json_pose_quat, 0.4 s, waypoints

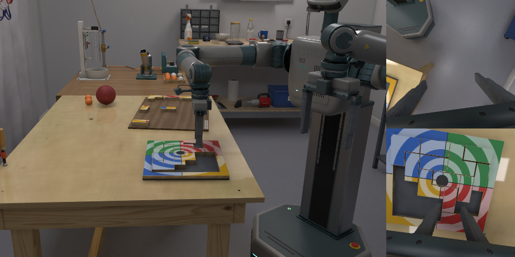R 612 -127 74, 0 0 -100, -54 -84 0, 53. L 603 427 258, 0 0 -100, 0 100 0, 128. Base. Camera 1484 1032 620, -56 -76 -33, -81 58 2
{"right": {"position": [0.612, -0.127, 0.074], "rotation": [0.001, 0.960, -0.280, 0.000], "gripper": 0.053}, "left": {"position": [0.603, 0.427, 0.258], "rotation": [0.001, 0.000, -1.000, 0.000], "gripper": 0.128}, "base": [0.000, 0.000, 0.000]}

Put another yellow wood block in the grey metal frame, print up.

{"right": {"position": [0.550, -0.274, 0.092], "rotation": [0.001, 0.957, -0.289, -0.001]}, "left": {"position": [0.602, 0.426, 0.259]}}
